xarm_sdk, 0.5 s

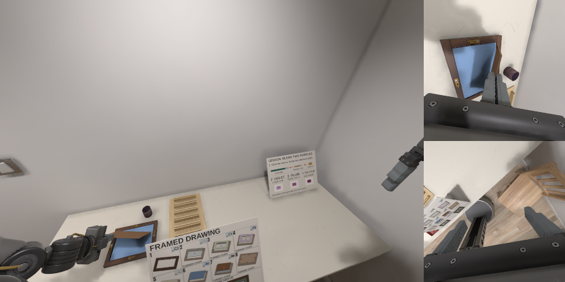R 451 -379 564, 0 0 -100, 0 -100 0, 110. L 317 529 134, 56 14 -82, 80 19 57, 2. Base. Head 14 32. Camera 136 22 821, 82 21 -53, 25 -97 0
right.set_servo_cartesian([451.5, -379.2, 564.0, -180.0, 0.0, 0.0])
right.set_gripper_position(850)
left.set_servo_cartesian([316.8, 528.7, 133.9, 144.9, -0.2, 103.3])
left.set_gripper_position(13)
base.move(0.0, 0.0, 0.0)
head.move(14.3, 32.1)

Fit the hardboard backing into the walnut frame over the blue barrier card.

right.set_servo_cartesian([452.2, -379.3, 563.7, -180.0, 0.0, 0.0])
left.set_servo_cartesian([321.1, 528.9, 118.9, 145.0, 0.2, 106.3])
left.set_gripper_position(1)
base.move(-0.1, 0.0, 0.0)
